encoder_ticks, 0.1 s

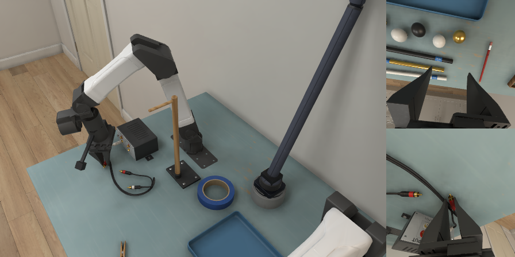R joints -24 15 111 61 98 107, 345 -404 14, -17 -7 -98, 76 -65 -8, 16. L joints 1 21 81 75 89 -1, 398 292 112, 5 -3 -100, 4 100 -2, 75. Camera 559 381 831, -44 -61 -66, -81 59 0
1781,2222,3312,2743,3161,3269,16,2058,2292,2964,2901,3056,2035,75

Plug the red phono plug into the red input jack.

1781,2222,3312,2743,3163,3267,13,2058,2292,2964,2901,3056,2035,75
